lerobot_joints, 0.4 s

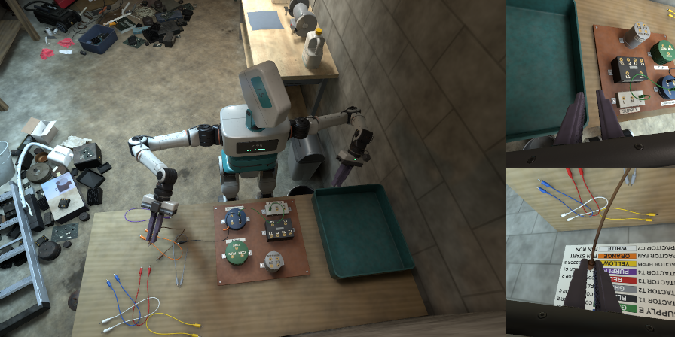R joints 121 81 -96 115 -121 81 57, 534 -483 333, 74 -34 -58, 42 91 0, 11. L joints 100 104 -67 124 -64 84 30, 354 365 272, 44 -36 -82, -1 -92 40, 20. Torso joints 376. Base. Camera 892 -193 1411, -50 12 -86, 15 99 6
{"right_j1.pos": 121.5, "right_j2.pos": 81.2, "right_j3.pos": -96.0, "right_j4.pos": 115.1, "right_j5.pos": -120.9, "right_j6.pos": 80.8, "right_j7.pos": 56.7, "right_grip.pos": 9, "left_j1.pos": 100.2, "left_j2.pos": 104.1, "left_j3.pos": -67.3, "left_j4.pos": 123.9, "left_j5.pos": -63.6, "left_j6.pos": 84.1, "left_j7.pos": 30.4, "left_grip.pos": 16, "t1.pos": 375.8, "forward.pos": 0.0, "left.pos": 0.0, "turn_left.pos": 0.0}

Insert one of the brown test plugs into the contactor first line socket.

{"right_j1.pos": 133.5, "right_j2.pos": 76.4, "right_j3.pos": -93.1, "right_j4.pos": 108.9, "right_j5.pos": -114.1, "right_j6.pos": 90.1, "right_j7.pos": 49.6, "right_grip.pos": 0, "left_j1.pos": 100.2, "left_j2.pos": 104.0, "left_j3.pos": -67.2, "left_j4.pos": 123.8, "left_j5.pos": -63.6, "left_j6.pos": 84.1, "left_j7.pos": 30.4, "left_grip.pos": 16, "t1.pos": 375.4, "forward.pos": 0.0, "left.pos": 0.0, "turn_left.pos": 0.0}
